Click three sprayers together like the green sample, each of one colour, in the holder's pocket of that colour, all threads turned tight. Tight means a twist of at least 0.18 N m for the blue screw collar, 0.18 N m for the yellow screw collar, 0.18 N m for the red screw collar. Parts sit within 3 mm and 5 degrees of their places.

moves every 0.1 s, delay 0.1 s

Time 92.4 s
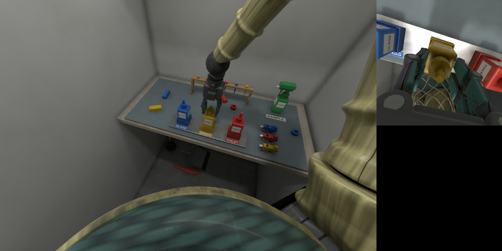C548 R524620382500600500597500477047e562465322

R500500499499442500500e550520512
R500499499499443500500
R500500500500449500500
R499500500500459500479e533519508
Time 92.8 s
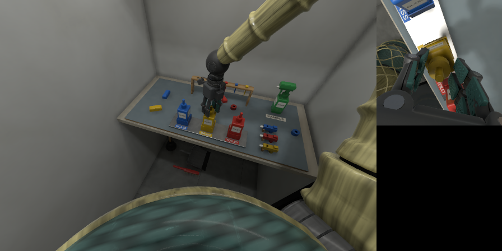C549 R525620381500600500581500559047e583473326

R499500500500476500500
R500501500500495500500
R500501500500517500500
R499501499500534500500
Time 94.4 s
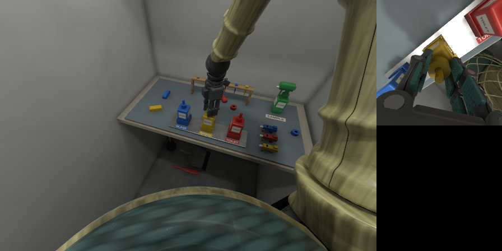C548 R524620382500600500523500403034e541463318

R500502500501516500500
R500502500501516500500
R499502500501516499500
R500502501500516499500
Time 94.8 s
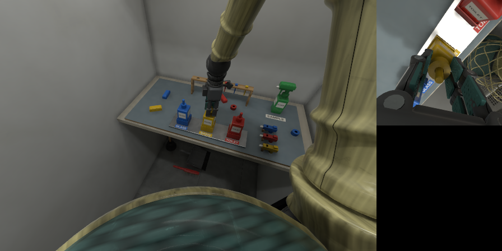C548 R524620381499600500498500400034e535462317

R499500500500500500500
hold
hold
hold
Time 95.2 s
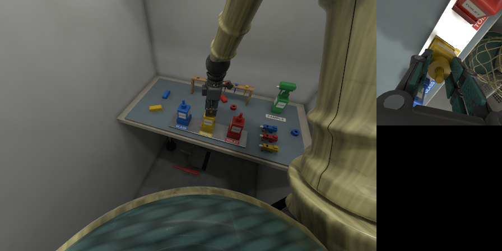C548 R524620381500600500494500400034e532462316

hold
R500500500500499500517
R500500500
hold
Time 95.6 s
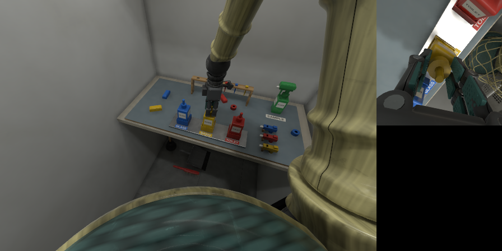C548 R525620381500600500495500400046e533462316

hold
hold
hold
R500500500500500500475
hold
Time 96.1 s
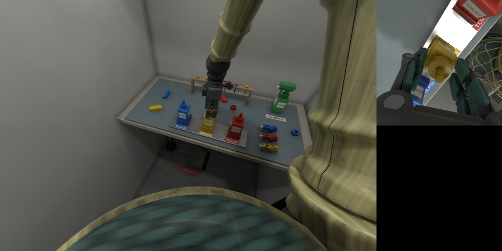C548 R524620381500600500495500400051e533462316

hold
hold
hold
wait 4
R500500500500501500500
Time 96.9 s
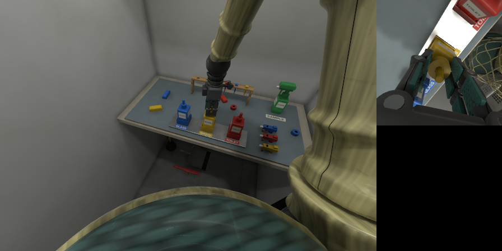C548 R524620381500600500495500400034e533462316

R500500500500503500500
R499500500500504500500
R499500500500503500500
R500500499500502500500
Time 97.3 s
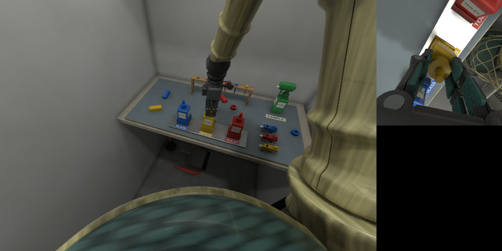C548 R524620381500600500491500400034e532462316

hold
R500500500
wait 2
R499500500500501500518
hold
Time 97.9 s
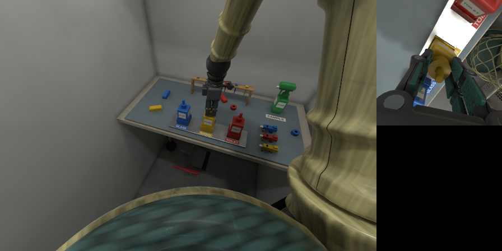C548 R524620381500600500491500400034e532462316

hold
R500499500
hold
hold
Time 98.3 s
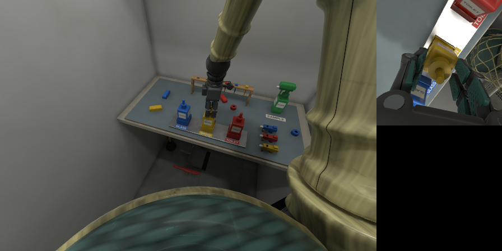C548 R524620381500600500490500401052e532462316

hold
hold
hold
hold
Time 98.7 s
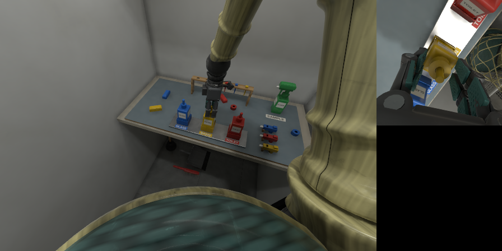C548 R524620381500600500490500401052e532462316

hold
hold
hold
R500488499
R501475500500499500510
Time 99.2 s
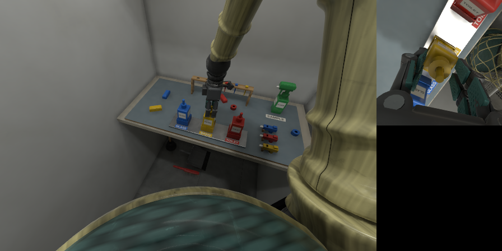C548 R524620381500600500490500401052e532462316

R506464504500495500500
R513462512500489500500e523488482
R526474524500479500500e541496499
R539488534499469500500e555505516
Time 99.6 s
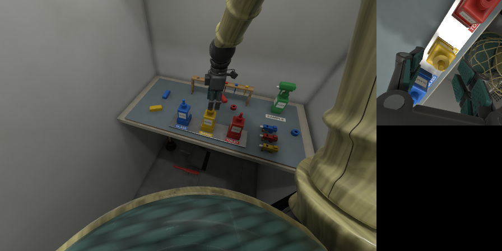C548 R527606384499600500498500400062e537457307

R546497540499463500500e563513525
R548502542500461500500e566519527
R547509541501461500500e564526528
R545518539501462500500e559531530
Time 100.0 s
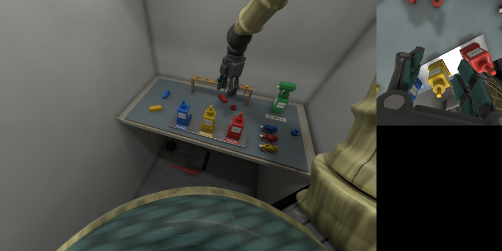C549 R546604400499600499548500412062e563462316

R540532535500466500500e549536533
R533543530501472499500e537538534
R522551521501481499500
R513552512501488500500
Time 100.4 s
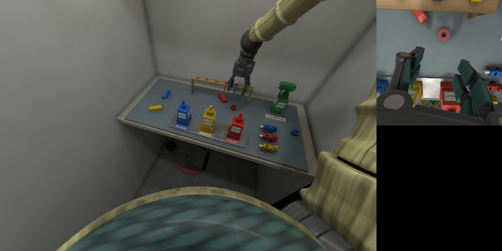C549 R564616415499600499585500447062e586477329

R505544505501494500500
R501530501501498500500
R499515499
hold
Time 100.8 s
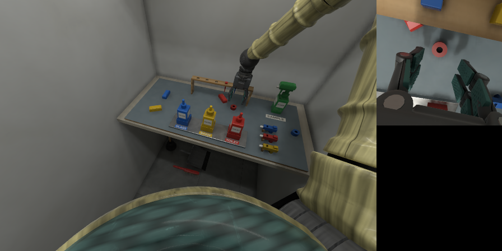C549 R568635418499600499590500457062e589489340

hold
hold
R499500500
hold
hold
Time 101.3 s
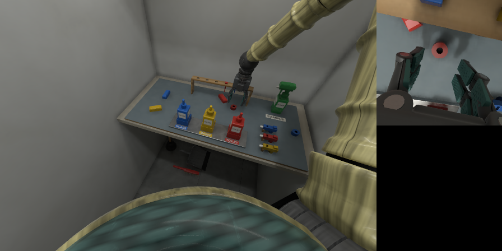C549 R568636418499600500590500457062e588489341

hold
R499499500
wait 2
R499500499
R499505499
R498515500
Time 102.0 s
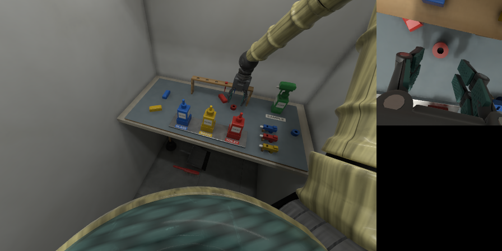C548 R567636419499600500590501457062e588489341

R498524501e498514513
R498530501e498517515
R499527500e497516514
R500518499e497510509
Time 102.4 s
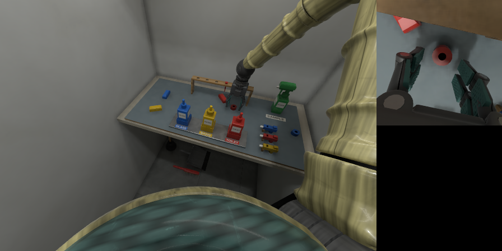C549 R567647419499600499590500457062e587494346

R500509499e499505505
Re500502502
hold
R499500500500500500460
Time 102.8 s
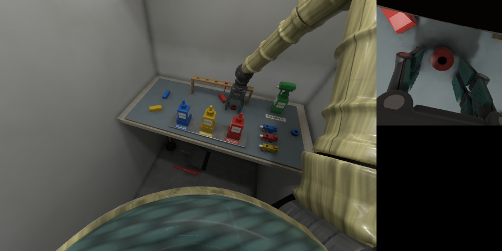C548 R567651419499600500590500457062e586497349

R499500500500500500460
R499500499500500500460
R500499499500500500461
hold
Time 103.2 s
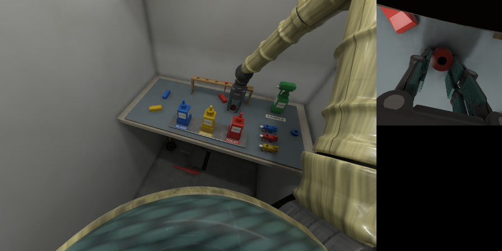C548 R567651419499600500590501457035e586498349

R500500500
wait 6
R500499499
hold
hold
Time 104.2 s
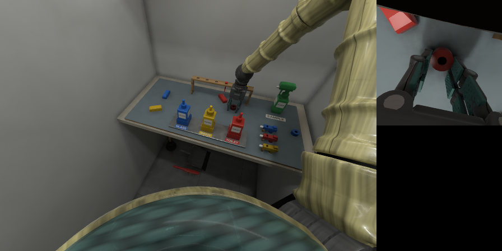C549 R567651419499600500590501457035e586497349

hold
R500488500
R500475499
R498459495500504499500e501474478
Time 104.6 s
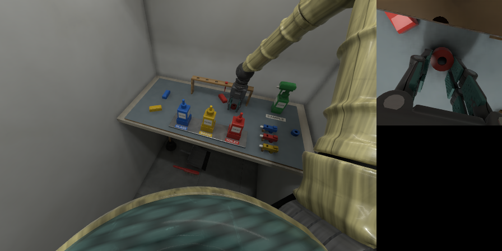C549 R567648418499600500590501457035e587496348

R496449489500509499500
R493446479500519500500
R491448469500528500500
R489456460499536500500
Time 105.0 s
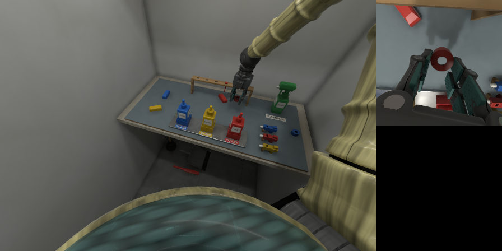C549 R566630414499600500583501444035e585482336

R487465454499541500500e461460460
R487472453499543499500e457464460
R487474452499544500500
R487475452499543500500
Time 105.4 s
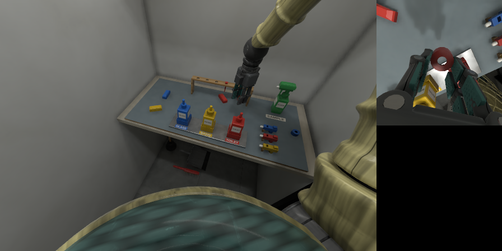C549 R560612393500600501530501405035e569464317

R487476454499542500500
R489482462499536500500
R491490470499528500500e470489474
R495504481499518500500e483497491
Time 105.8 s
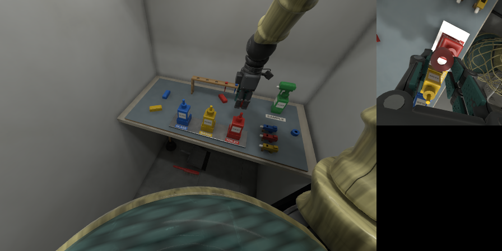C548 R555603375500600501474501404035e550453300

R498513491500509500500e492502505
R499511498
R499504499
R499500499500500500500
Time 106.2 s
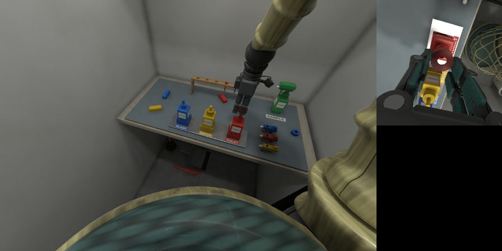C549 R554607371500600500462500408035e544453298

R500499499
R500501500
R499507500
R498513500
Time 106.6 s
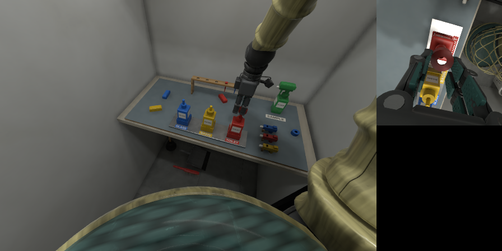C548 R554607371500600501462500408035e544453299

R498515500
R499514500
R500513499
R500512500
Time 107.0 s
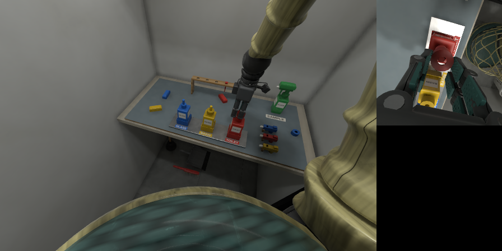C549 R553613371500600500462500408035e544455304

R500511500
R500510500
R500506499
hold
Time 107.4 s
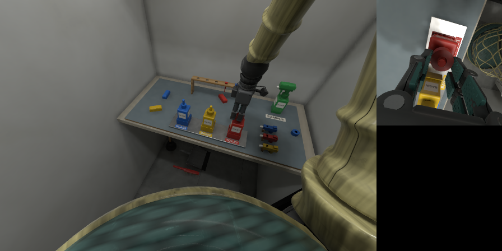C548 R554617371501600501462501408035e544457308

R500506500
hold
hold
R500503499
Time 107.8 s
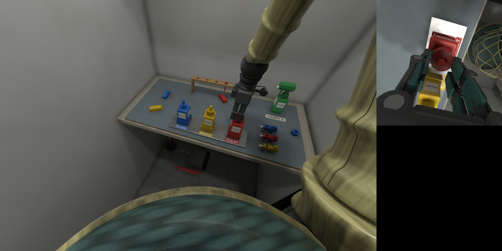C548 R554617371501600501462502408035e543457308

R500499500
R500497500
R500497500
hold
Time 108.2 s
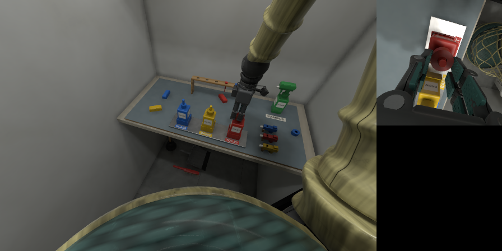C549 R553616371500600500462500408035e544457307

hold
hold
R500502501
R500505501500500501500
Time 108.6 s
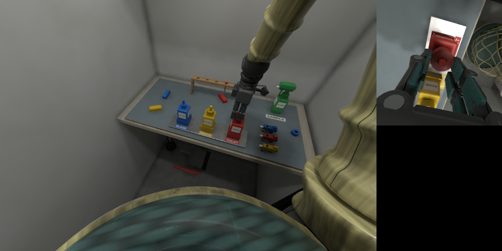C549 R553616371500600500462500408035e544457307

R500505501
hold
hold
hold
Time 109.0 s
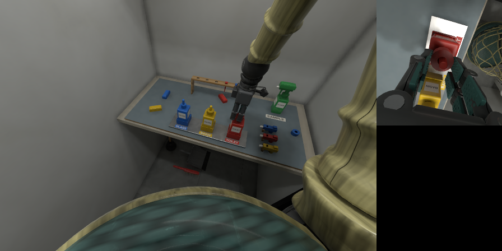C549 R554618371499600500462500408035e546457309

hold
R500502500
R500503500
hold
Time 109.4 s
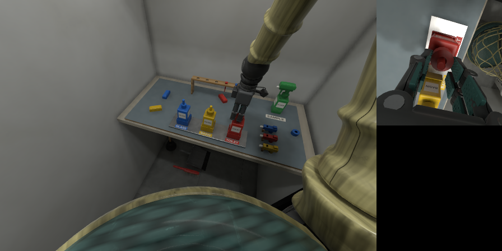C548 R554618371499600500462500408035e546457309

hold
R500500500501500500522
hold
hold
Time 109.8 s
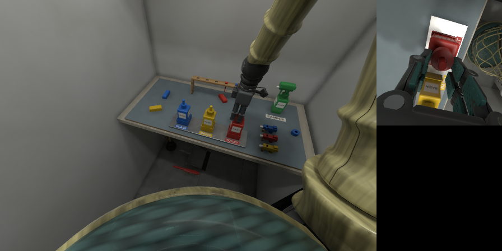C548 R554618371499600501462500408043e546458309

R499500500
hold
hold
R500490500
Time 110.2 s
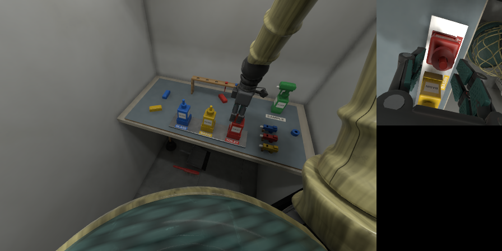C548 R554618371499600501462500408058e546458309

R500482500500499500500
R500483499500495500500
R501489498500489500500
R503493499500480500500
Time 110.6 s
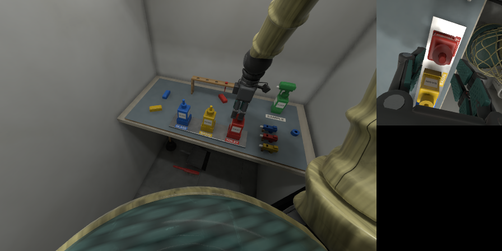C548 R554612371499600501467500406058e546455305

R504493499499472500500
R505492497499465499500e532498491
R505491497500461499500e537498489
R504492497500464500500
